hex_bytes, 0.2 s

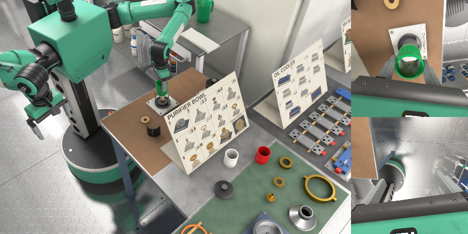R -414 762 628, 0 100 0, -57 0 -82, 110. L -67 974 1059, 0 100 0, -38 0 93, 57. Base. Camera 1115, 0 75 66, 100 0 0

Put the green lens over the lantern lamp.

8008008008008008000007FF80392F7ED7DA7FF91F800800800
